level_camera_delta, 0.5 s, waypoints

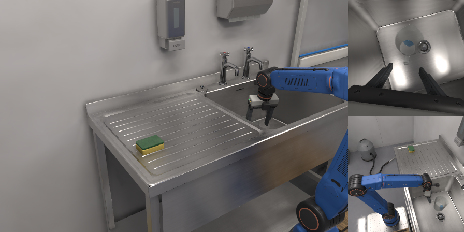R 403 738 1364, -4 97 25, 99 0 14, 88. Camera 1550, -1 45 89, 100 1 0

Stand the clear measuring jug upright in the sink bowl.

R501383497501500501532
